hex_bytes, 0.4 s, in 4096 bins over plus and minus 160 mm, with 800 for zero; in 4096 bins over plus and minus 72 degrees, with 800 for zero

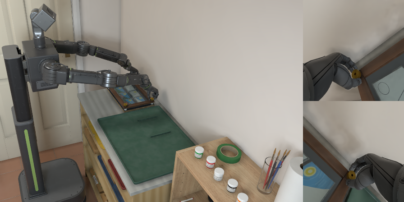R 66 1101 1838, 0 100 0, 85 0 53, 22, tips 12 21 104, 21 55 105, 4 57 105, -8 33 51, -18 33 46. L -74 1102 2113, 0 100 -1, -85 0 -53, 23, tips 13 -20 104, 19 -56 105, 5 -55 105, -8 -34 52, -18 -33 47. Base. Camera 2000, 3 52 85, 100 -6 0

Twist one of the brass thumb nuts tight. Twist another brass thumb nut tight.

7FB7FE8008057FF7E7A8D7FE7EC80280082780080080280080180080C7FA8018108037FB7FC8048037E8A3E8008268018047EB8007FF7EC800800800800800800800800800800
